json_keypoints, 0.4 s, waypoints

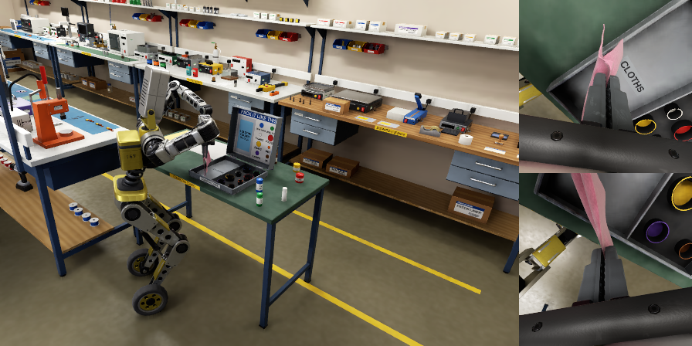R 323 -75 168, 0 1 -100, 95 -30 0, 2. L 379 101 167, 0 0 -100, 95 -30 0, 2. Base. Camera -161 -1948 1019, 36 82 -44, 92 -38 5
{"right": {"points": [323.0, -75.6, 287.8, 312.8, -71.6, 167.7, 334.0, -78.2, 167.8]}, "left": {"points": [378.8, 101.4, 286.5, 389.2, 97.8, 166.5, 367.9, 104.5, 166.5]}, "base": [0.0, 0.0, 0.000]}

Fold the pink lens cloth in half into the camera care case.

{"right": {"points": [338.0, -82.9, 287.8, 329.4, -77.4, 167.8, 347.5, -87.3, 167.8]}, "left": {"points": [426.3, 79.6, 286.7, 435.6, 74.5, 166.7, 416.7, 84.9, 166.7]}}
